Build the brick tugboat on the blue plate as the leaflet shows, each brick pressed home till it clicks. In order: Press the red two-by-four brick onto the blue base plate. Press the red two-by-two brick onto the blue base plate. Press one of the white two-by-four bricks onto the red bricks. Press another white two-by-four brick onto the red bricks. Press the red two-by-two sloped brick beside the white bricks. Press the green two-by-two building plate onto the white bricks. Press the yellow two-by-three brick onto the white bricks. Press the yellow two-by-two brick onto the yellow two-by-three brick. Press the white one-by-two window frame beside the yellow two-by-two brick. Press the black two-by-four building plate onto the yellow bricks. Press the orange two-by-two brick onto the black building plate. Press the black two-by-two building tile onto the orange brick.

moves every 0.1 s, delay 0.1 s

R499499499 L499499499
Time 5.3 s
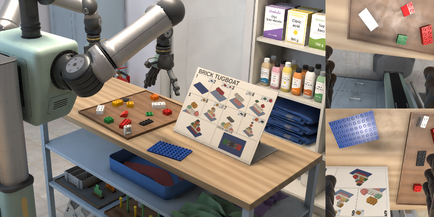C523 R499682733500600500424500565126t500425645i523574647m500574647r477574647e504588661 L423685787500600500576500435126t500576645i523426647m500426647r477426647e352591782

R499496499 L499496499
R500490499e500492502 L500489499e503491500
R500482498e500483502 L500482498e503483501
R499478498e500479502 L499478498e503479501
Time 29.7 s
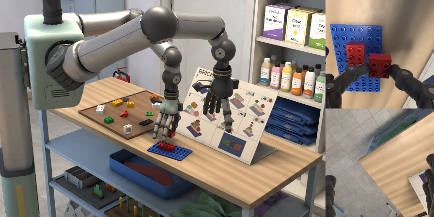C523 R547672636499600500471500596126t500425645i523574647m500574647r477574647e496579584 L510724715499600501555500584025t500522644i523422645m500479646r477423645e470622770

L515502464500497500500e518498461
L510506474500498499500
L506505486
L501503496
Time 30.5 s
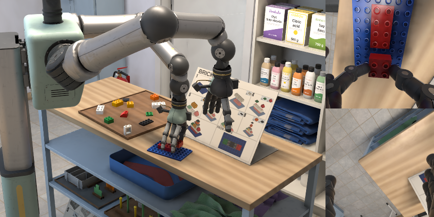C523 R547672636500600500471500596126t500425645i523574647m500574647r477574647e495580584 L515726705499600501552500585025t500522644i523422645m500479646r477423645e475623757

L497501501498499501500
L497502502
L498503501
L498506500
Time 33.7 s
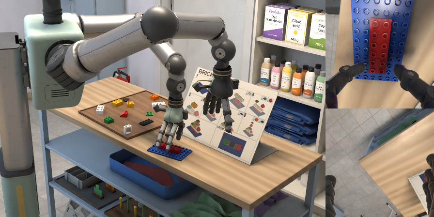C523 R547672636499600500471500596126t500425645i523574647m500574647r477574647e495580584 L507725713499600499556501583042t500531645i523404635m500471647r477404634e472622766

L464491538500511500500i500492494r500493495e478487540
L463494540500512500500i500495496r500496496e476487537
L463495539500513500500
L463495539500512500500i500499499
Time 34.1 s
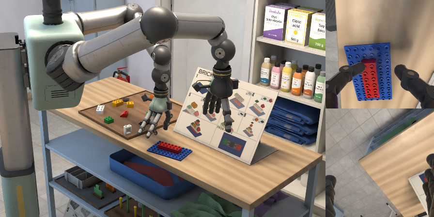C523 R547672636500600500471500596126t500425645i523574647m500574647r477574647e495580584 L493722728499600499569501573042t500531645i523398630m500471647r477400631e461617784

L462497538501512501500r500496496
L463496539501512500500r500496496
L464496539500512500500r500496496
L462496539500512500500r500496496
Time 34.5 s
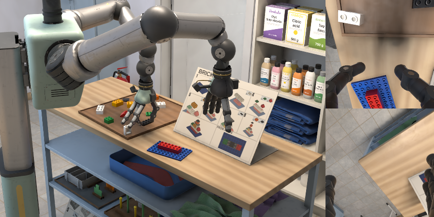C523 R547672636499600500471500596126t500425645i523574647m500574647r477574647e495580584 L477721744499600500581501559042t500531645i523399630m500471647r477401633e444615800

L463496539500512500500i500498498r500496496e453497528
L463496539500512500500r500496496e449498525
L464496538501512500500e446500523
L464496538501512500500e443503519
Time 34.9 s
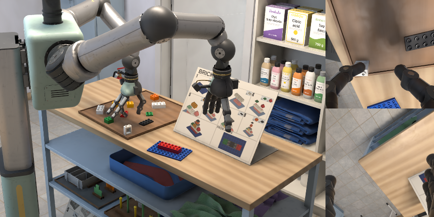C523 R546672636500600500471500596126t500425645i523574647m500574647r477574647e495580584 L461719761500600500590500543042t500531645i523399631m500471647r477402633e420615812

L464496538500512500500
L464496538501511500500r500496496
L464496538501511500500
L465496537501512500500
